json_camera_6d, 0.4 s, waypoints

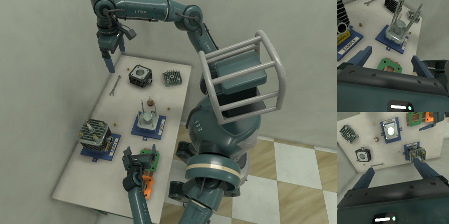R -196 -204 771, -1 54 84, -20 82 -53, 110. L -127 171 946, 3 -45 89, 99 -11 -9, 110. Base. Camera 1016, 1 -54 -84
{"right": {"position": [-0.196, -0.204, 0.771], "rotation": [0.980, 0.173, -0.099, -0.199, 0.822, -0.534], "gripper": 0.110}, "left": {"position": [-0.127, 0.171, 0.946], "rotation": [-0.136, -0.888, -0.439, 0.990, -0.110, -0.086], "gripper": 0.110}, "base": [0.000, 0.000, 0.000]}

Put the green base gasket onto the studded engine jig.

{"right": {"position": [-0.195, -0.204, 0.771], "rotation": [0.980, 0.173, -0.099, -0.199, 0.822, -0.534], "gripper": 0.110}, "left": {"position": [-0.098, 0.212, 0.986], "rotation": [0.142, -0.953, -0.267, 0.981, 0.172, -0.092], "gripper": 0.110}, "base": [0.000, 0.000, 0.000]}
